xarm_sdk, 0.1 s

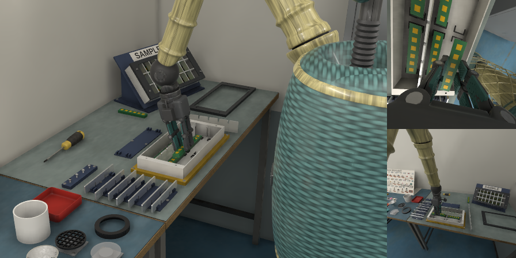R 488 -392 82, -25 1 -97, -94 22 25, 23. Base. Camera 185 1008 790, 17 -89 -42, -98 -20 2
arm.set_servo_cartesian([488.1, -391.6, 81.7, 165.7, -2.7, -102.1])
arm.set_gripper_position(176)
base.move(0.0, 0.0, 0.0)

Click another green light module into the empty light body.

arm.set_servo_cartesian([486.0, -391.6, 74.4, 165.7, -2.7, -102.2])
arm.set_gripper_position(114)
